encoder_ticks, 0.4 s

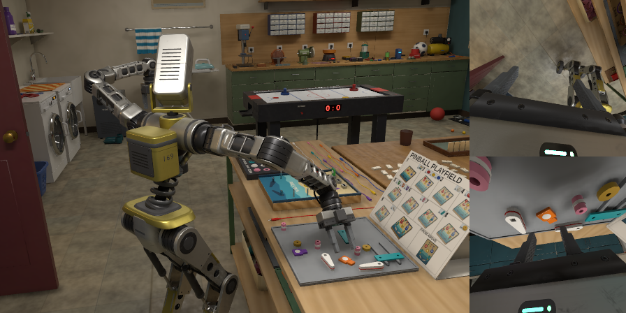R joints 64 109 -100 105 -127 78 -48, 142 -662 61, -33 -55 -77, 86 -52 0, 48. L joints 21 124 -7 104 125 -97 8, 294 448 359, 0 0 -100, 0 -100 0, 110. Torso joints 365. Base. Camera -912 -1145 748, 71 63 -32, 65 -76 -3
2782,3284,906,3241,608,2935,1502,48,2285,3462,1968,3231,3473,943,2135,110,365,0,0,2048

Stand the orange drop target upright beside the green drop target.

2763,3326,861,3329,442,2858,1470,48,2285,3462,1968,3231,3473,943,2135,110,365,0,0,2048
